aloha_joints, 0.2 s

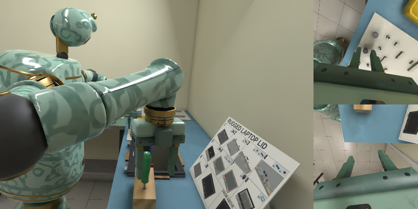R joints 130 82 -106 128 -121 122 -93, 360 -362 235, 1 0 -100, 99 13 1, 66. L joints 75 87 -87 97 -118 82 85, 389 533 38, 0 0 -100, 99 14 0, 26. Torso joints 288. Base. Camera 258 -793 488, 21 96 -21, 98 -20 7
[1.315, 1.521, -1.517, 1.691, -2.055, 1.438, 1.481, 0.23, 2.263, 1.439, -1.846, 2.242, -2.104, 2.131, -1.624, 0.60, 0.288, 0.000, 0.000, 0.000]

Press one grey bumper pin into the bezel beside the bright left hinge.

[1.306, 1.518, -1.521, 1.686, -2.052, 1.421, 1.487, 0.23, 2.262, 1.440, -1.846, 2.242, -2.104, 2.131, -1.625, 0.60, 0.288, 0.000, 0.000, 0.000]
